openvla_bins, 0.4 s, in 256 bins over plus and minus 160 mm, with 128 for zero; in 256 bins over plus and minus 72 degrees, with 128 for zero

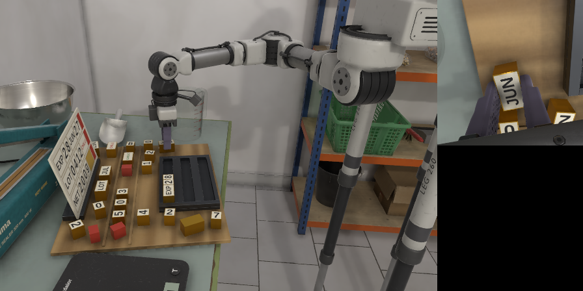R -150 -9 1031, -4 89 46, 26 45 -85, 24. Base. Camera 521, 3 -88 -47

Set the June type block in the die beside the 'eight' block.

130 110 107 128 115 121 32 128 128 128
